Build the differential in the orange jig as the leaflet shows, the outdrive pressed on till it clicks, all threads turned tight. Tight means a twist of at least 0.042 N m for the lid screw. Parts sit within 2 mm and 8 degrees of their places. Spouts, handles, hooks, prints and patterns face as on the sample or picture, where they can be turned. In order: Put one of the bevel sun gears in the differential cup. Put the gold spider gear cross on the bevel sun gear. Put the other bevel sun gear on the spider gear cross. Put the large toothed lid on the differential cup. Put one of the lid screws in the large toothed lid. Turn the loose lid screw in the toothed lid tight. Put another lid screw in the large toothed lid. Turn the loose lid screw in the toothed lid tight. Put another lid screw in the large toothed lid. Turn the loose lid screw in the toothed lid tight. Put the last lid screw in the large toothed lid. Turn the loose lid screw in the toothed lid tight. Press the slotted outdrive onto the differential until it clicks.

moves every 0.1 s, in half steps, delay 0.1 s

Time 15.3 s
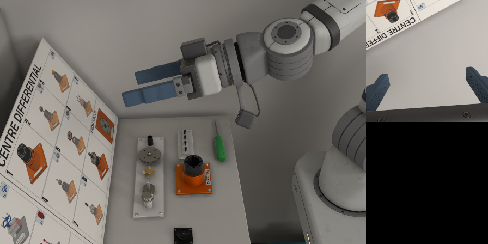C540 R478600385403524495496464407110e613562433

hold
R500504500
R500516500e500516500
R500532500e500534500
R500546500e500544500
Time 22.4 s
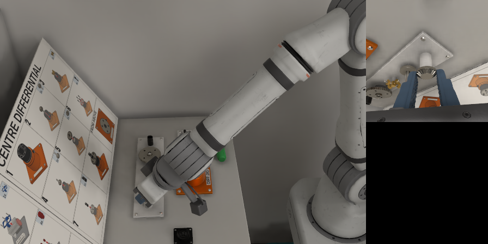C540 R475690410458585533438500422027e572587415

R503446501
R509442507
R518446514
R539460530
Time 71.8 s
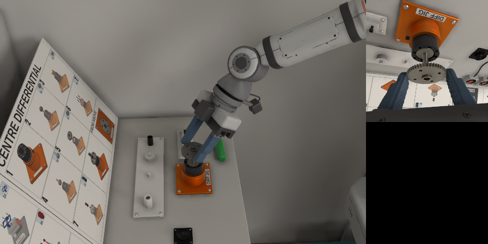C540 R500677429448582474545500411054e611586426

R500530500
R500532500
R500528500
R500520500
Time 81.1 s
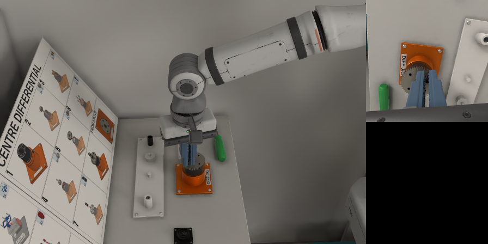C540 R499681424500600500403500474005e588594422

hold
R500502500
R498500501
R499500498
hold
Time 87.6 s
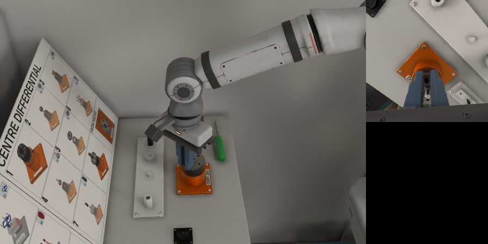C540 R498683425500600500411500545009e586595423

R506500500500382500500
R506500498500394500491
R504498499500442500500
R500498500500496500500
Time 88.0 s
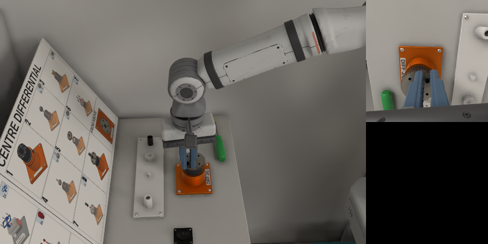C540 R499683424500600500402500478009e587595422

R496500501500550500500
R494500502500586500500
R494500502500608500500
R492500502500618500500
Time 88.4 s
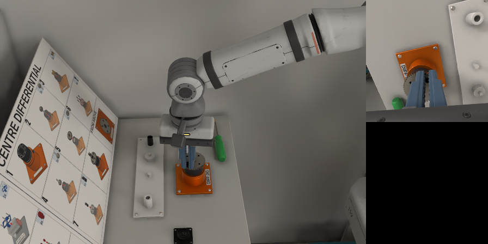C540 R498683425501600500405500531006e586595423

R493500504501622502500
R494500506501620502500
R494500508500620500500
R496500507500616500500
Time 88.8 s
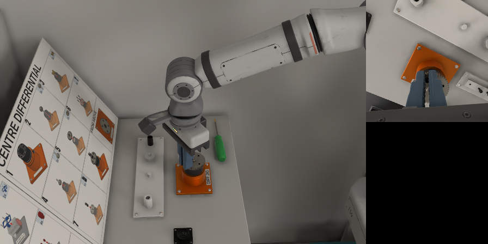C540 R497683425501600500463500593006e585596423

R496500507501600502500
R498500507501572502510
R497498503501510502505
R498498501501450502500
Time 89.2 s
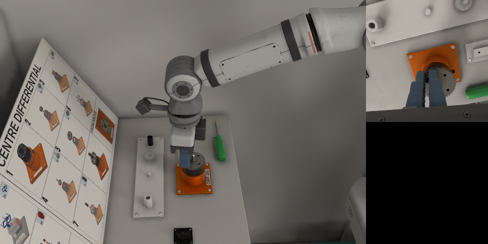C540 R497683426500600500509500600007e586596423

R499500496500406500500
R502500493500386500500
R502500493500380500500
R506500494501380502500
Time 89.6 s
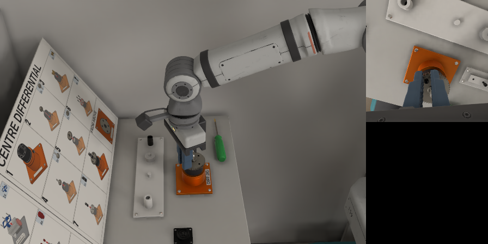C540 R497683425500600500438500579011e586596423

R507500496502378501500
R508498498502378499500
R506500498500384500500
R506500500500396500500
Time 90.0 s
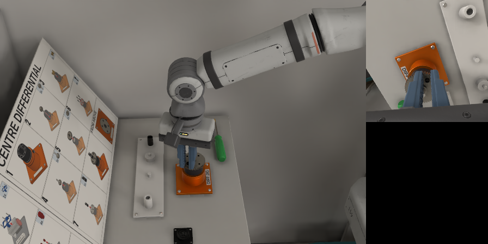C540 R498683424500600500400500504011e587595422

R504498501500434500500
R502498499500474500500
R500500500
hold
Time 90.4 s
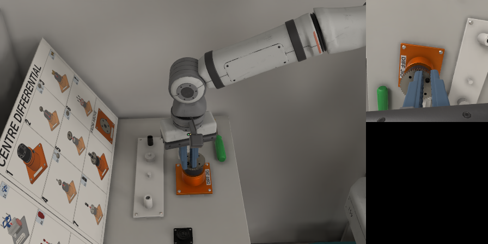C540 R499683425500600500403500474011e587595422

R500500500500502500490
R500500500500508500500
R498500501500520500500
R496500499500554500500
R496500499500588500500
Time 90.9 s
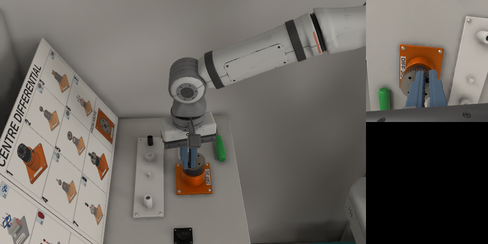C540 R499683424500600500401500485006e587595422

R494500502500608500500
R492500502500616500500
R493500504500620500500
R494500506500622500500
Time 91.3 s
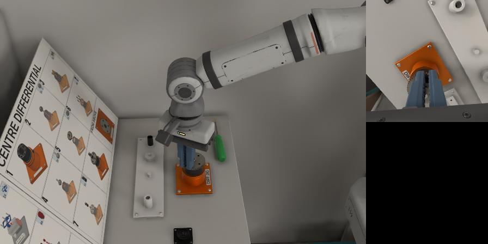C540 R498683425500600500420500560006e586596423

R496500507501622502500
R496500507501616502500
R498500507500598500500
R498500507500570500510
